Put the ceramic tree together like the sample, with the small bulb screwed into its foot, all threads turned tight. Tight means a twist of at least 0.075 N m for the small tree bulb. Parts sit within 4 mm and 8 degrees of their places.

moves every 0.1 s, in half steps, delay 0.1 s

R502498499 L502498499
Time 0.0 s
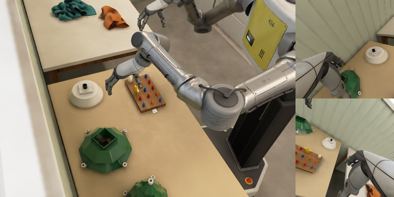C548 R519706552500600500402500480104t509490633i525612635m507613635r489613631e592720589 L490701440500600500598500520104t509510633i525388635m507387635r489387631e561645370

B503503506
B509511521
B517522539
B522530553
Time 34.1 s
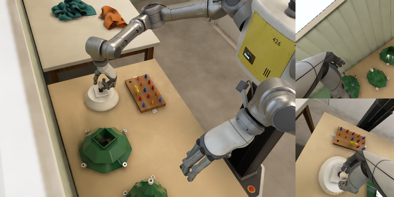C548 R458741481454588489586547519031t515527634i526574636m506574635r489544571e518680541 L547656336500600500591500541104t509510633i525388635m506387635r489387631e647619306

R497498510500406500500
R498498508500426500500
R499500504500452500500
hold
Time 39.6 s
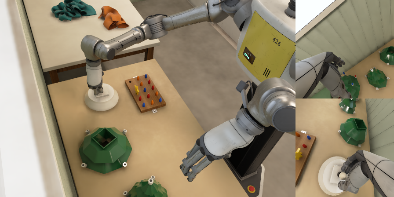C548 R458741480491588546515547413032t515526634i526575635m506574635r489544570e521690533 L547656336500600500591500541104t509510633i525388635m506387635r489387631e647619306

R511498507501396498500
R508498508500394500500
R508498510500394500500
R508498510500396500500
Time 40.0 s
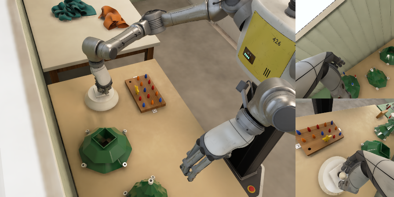C548 R458741480462588528571547448031t515527634i526575635m506574635r489544571e519686537 L547656336500600500591500541104t509510633i525388635m506387635r489387631e647619306

R503498511500396500500
R501498511500396500500
R499498512500396500500
R499498510500396500500
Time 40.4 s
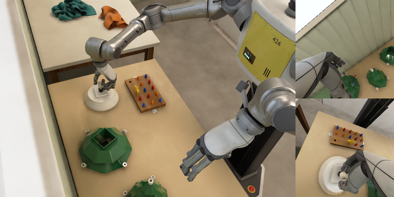C548 R458741481453588494587548511031t515527634i526575635m506574635r489544571e519681541 L547656336500600500591500541104t509510633i525388635m506387635r489387631e647619306

R499498510500406500500
R498498506500426500500
R499498504502452501500
hold
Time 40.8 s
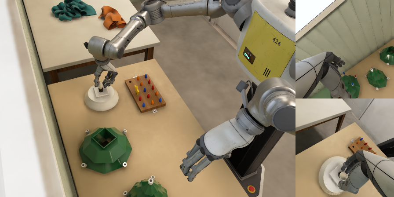C548 R458741481465588468565547559031t515527634i526575635m506574635r489544571e518677544 L547656336500600500591500541104t509510633i525388635m506387635r489387631e647619306

R501498502500496500500
hold
Rt500499500
Rt500503500i500496500m500497500
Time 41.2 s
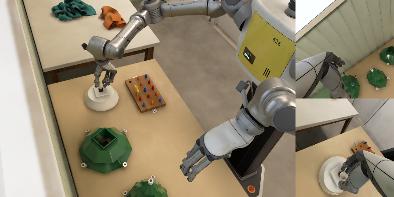C548 R458741481467588466562547562031t515527634i526575635m506574635r489544571e518677544 L547656336500600500591500541104t509510633i525388635m506387635r489387631e647619306

Rt501506500i500495500m500495500
Rt501509500i500495500
Rt501503500i500495500m500495500
Rt500498500i500495500m500495500
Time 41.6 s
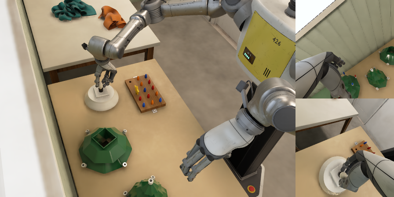C548 R458741481467588466562547562021t516532634i526569635m506570635r489544571e518677544 L547656336500600500591500541104t509510633i525388635m506387635r489387631e647619306

Rt500502499i499499499m500499499
Rt501510497i499497498m500497498r500500498
Rt501516496i499495498m500495497r500500497
R502498499500514500500t501514496i499494498m500494497r500500497
R504498499500538500500t501513497m500493498r500500497
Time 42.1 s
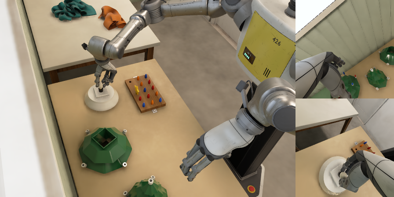C548 R458741481467588467563547562018t516534633i526567635m506568635r489544569e518677544 L547656336500600500591500541104t509510633i525388635m506387635r489387631e647619306

R507500496500566500500t500512496i499493498r500500497
R506500493500588500500t500508498i499496499m500495499r500500497
R504498491500600500500t500509497r500501497
R503498490498606499500t500511497i499496499m500495498r500501497
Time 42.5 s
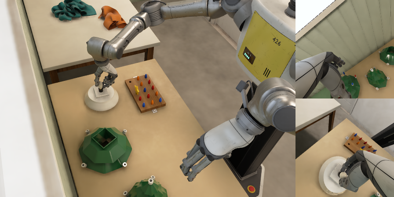C548 R458741481455588488585547523018t516533634i526567635m507568635r489544565e518681540 L547656336500600500591500541104t509510633i525388635m506387635r489387631e647619306

R501500490498608499500t500513497i499495499m500494498r500501497e505532472
R501500490500606500500t500513496i499494498m500493497r500501497
R498498491500606500500t500513496
R496500491499606502500t500513496r500501499
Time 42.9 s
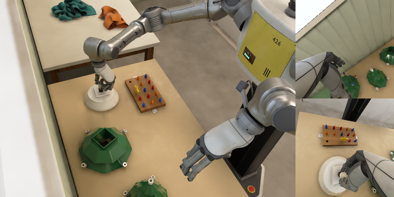C548 R458741480460589523577547457018t516533634i525567635m507567635r489545561e519686536 L547656336500600500591500541104t509510633i525388635m506387635r489387631e647619306

R494498492499606502500t500514496i499495499m499494498r500501499
R493498494499606502500t500514496
R491498496500606500500t500514496
R490498497500604500500t500514496
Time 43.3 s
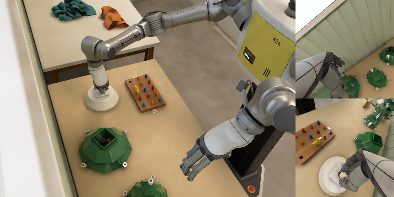C548 R458741480487588545525547415018t516533634i525567635m506567635r489546560e521691533 L547656336500600500591500541104t509510633i525388635m506387635r489387631e647619306

R490498499499604502500t500514496
R491500502501606502500t500514496
R491498504501606502500t500514496m500496498
R492498506501606502500t500515496
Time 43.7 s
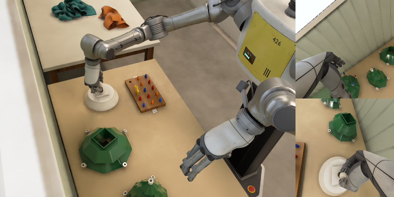C548 R457741480522588541460547421018t516533634i525566635m506567635r489546560e524695531 L547656336500600500591500541104t509510633i525388635m506387635r489387631e647619306

R494500509499606502500t500515496
R494498509500606500500t499515496
R496498509502594501500t499515496
R498500508502574501500t499515496
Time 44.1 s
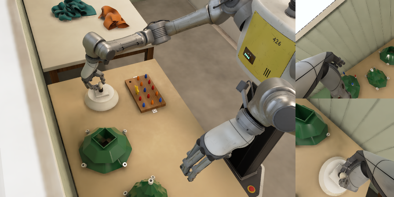C548 R457741480545588514417547471018t516532634i525566635m506567634r489546560e527701529 L547656336500600500591500541104t509510633i525388635m506387635r489387631e647619306

R498498506502546501500t499515496
R499498502502520501500t499515496
Rt499515496
Rt499515495i500496499
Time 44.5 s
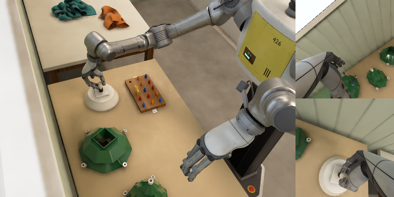C548 R457741480547588501412547496018t516532634i525566635m506567634r489546560e528703528 L547656336500600500591500541104t509510633i525388635m506387635r489387631e647619306

Rt499515496i500497499
R499498502500496500500t499507498i500498499m500498499
R500498500500492500500t500499500i499500500m500501500
R501498498500476500500i499501500
R501498498500456500500
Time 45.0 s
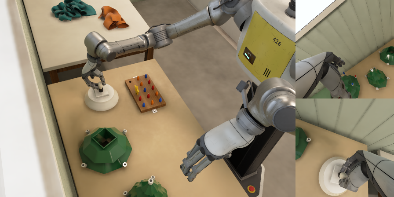C548 R457741480547588503412547493020t515531634i525566635m506567634r489546560e528702528 L547656336500600500591500541104t509510633i525388635m506387635r489387631e647619306

R503498497500430500500t500500499i500502500m500501500
R505498495499408502500t500499500i500502500m500502500
R508498494499394502500t499496500i500506500m500505500r500499501
R509498496500390500500m500505500r500498505
